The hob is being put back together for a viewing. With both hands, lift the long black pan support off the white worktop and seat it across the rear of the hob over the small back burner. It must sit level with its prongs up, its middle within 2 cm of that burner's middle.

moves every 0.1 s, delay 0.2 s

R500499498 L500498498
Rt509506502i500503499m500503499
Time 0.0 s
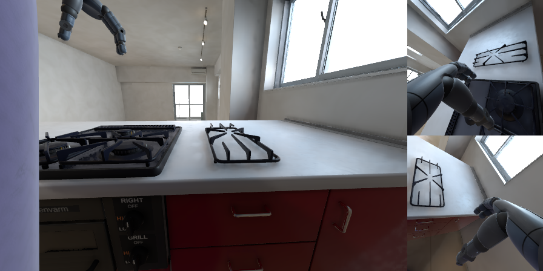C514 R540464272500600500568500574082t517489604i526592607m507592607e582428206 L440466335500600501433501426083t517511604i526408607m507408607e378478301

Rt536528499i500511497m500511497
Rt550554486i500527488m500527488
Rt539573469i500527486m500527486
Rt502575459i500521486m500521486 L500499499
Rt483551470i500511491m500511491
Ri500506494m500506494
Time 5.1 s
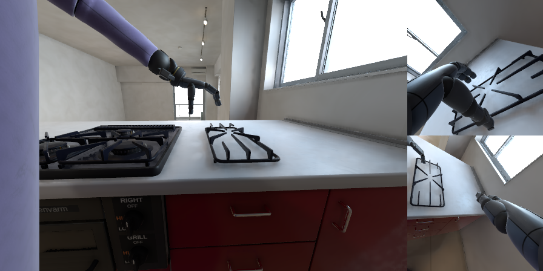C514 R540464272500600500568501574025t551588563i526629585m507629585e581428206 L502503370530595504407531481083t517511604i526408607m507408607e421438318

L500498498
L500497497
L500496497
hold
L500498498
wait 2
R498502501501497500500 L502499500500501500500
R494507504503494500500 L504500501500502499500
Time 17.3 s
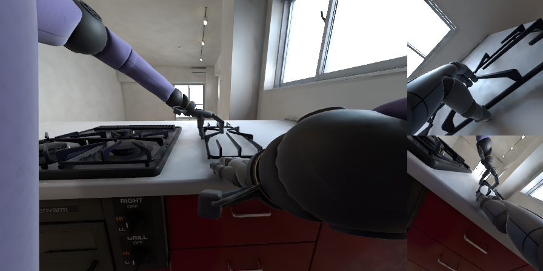C515 R515545305494596527498473596026t552588563i526630585m507630585e579485231 L510528381530595499405530495062t516501606i526423607m507423607e437461329

R498494517e493513502 L501488500496500500500
R500491518e492511503 L502492496
R501488516e493505503 L503495492
R502486513i500504496m500504496e495500503 L503496489500503498500
R502486510499500500500m500506494e496499503 L502493487502503499500
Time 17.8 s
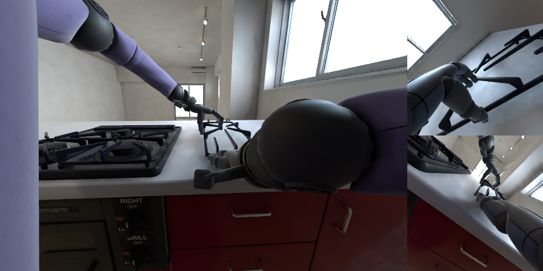C515 R514543312494596528498472596019t552588563i526623592m507623592e576492232 L510525384529596497405528491061t510500606i526423607m507423607e440461329

R501486507t500500501i500509490m500509490e498500502 L499489486504503499500
R499484505500498500500i500513486m500513486e498503500 L491483485505500500500
R497483504501497501500i500515484m500515484e498505500 L483482484504498501500
R498486504i500515484m500515484e498503500 L488486485502499501500
Ri500515483m500515483
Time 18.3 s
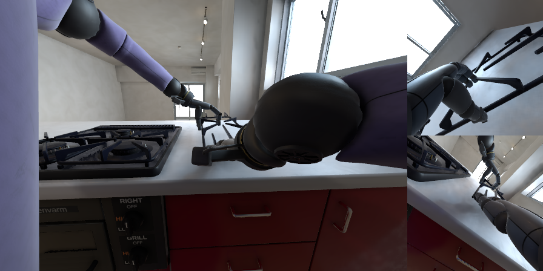C515 R512537313492596528495472596016t552588564i526619595m507619595e576494231 L504518384528596508405528486060t510499606i526423607m507423607e432453327

Ri500515483m500515483
Ri500516482m500516482
R503493506501501500500i500516481m500516481 L499499487
R499490507501499501500i500515481m500515481 L485494485499499501500
R494487508501497502500i500514480m500514480 L471490482500493502500
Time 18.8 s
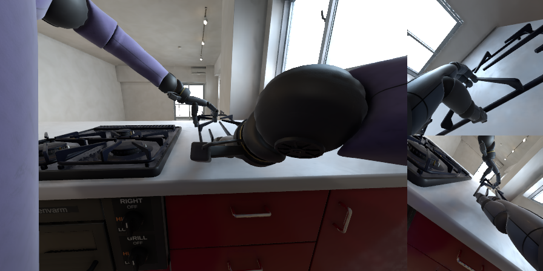C515 R511537312491595528494471595022t552588564i526626589m507626589e576495231 L502517384526596509405528483060t510499606i526423607m507423607e430451326

R491486509501496502500i500513480m500513480 L463488479500490502500
R486492503500495503500i500501498m500502497 L459489490501486502500t505473486i500529489m500518496
R488494502501494503500i500495508m500495508 L460492493500485503500t503481488i500525490m500515497
R491496502502495503500i500493512m500493512 L469493494500488503500t498512506i500499504m500499504
Ri500494509m500494509 L485495495i500497505m500497505
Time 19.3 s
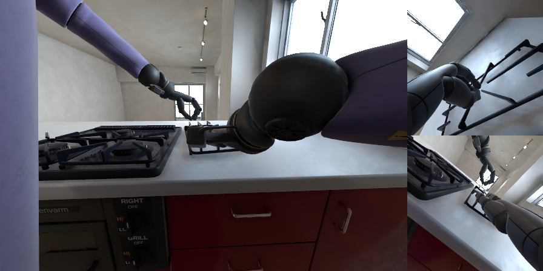C514 R506533316485594530487468594032t552588564i526636576m507636576e575494233 L485513379520597514410524463000t518456598i526452602m507452602e414440317

R499498499 Lt499511506i500498503m500498503
Lt500501502i500503501m500503501
Ri500499500m500499500 Lt500496500i500505500m500505500
Ri500500499m500500499 Lt500498500i500500501m500500501
R500503494499500499500i500499500m500499500 L505500504500504498500t500517500i500485500m500485500
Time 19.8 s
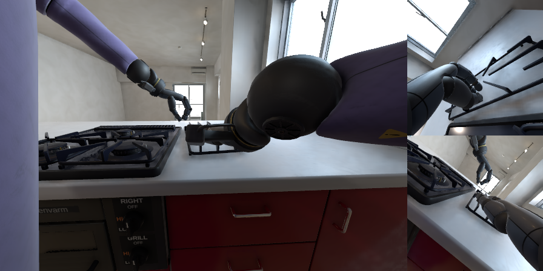C514 R505532316483594530486467593026t552588564i526630585m507630585e574494233 L481513378518597515412523459000t516467606i526451606m507451606e412438314

R501509489498501497500i500500501m500500501e501508497 L513502513500510495500t500530500i500472500m500475500
R501517488498502495500e498518496 L517507519499514493500t500538499i500464499m500468500
R500522491498502495500e495519497 L518509521499515492500t500531498i500470499m500473500
R500522494498501496500e494515499 L514512516500512493500m500481499
R500519496i500501499m500501499e495515497 L509513510500509495500
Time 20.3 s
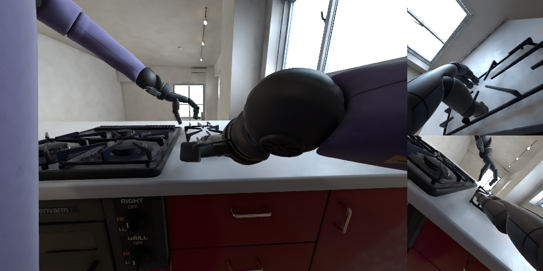C515 R505541312489596527486471595026t552588564i526630585m507630585e573500232 L488516387530595508408532477076t516506605i526414607m507414607e417450322

R500512498i500500499m500500499e496513497 L505509504500505497500
Re498507499
hold
R500498498
hold
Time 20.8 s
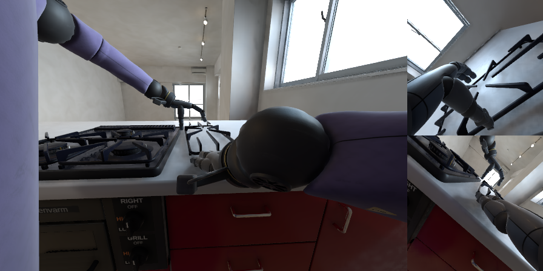C515 R505545312490596527485472595026t552588564i526630584m507630584e572504231 L490520389534594506408535483083t516511604i526408606m507408606e421458326

L500504497
Ri500500501m500500501 L501511497500501500500
L502516497
L501516497t500498500i500503500m500503500
L500511498t500496501i500505500m500505500
